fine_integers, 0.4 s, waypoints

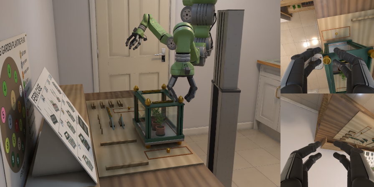R 499 -349 329, 49 41 -77, -64 77 0, 32, tips 18 -24 146, 18 25 147, -18 24 147, -18 -24 147. L 236 633 226, 0 4 -100, 100 9 0, 33, tips 18 24 147, 18 -24 147, -18 -24 146, -18 24 146. Base. Camera 374 1716 550, 3 -96 -27, -100 -3 -1
49920,-34926,32913,-8428,23204,3024,3247,1837,-2393,14637,1842,2455,14691,-1842,2441,14652,-1842,-2434,14651,23566,63280,22641,-21041,-22954,-466,3255,1847,2424,14660,1842,-2432,14674,-1842,-2387,14632,-1842,2385,14623,0,0,0

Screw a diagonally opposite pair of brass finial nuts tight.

49938,-35005,32882,-8427,23212,3033,3270,1837,-2390,14641,1842,2463,14696,-1842,2434,14657,-1842,-2532,14692,23579,63132,25388,-21058,-22950,-449,3241,1847,2415,14663,1842,-2409,14677,-1842,-2398,14711,-1842,2326,14614,-55,164,11
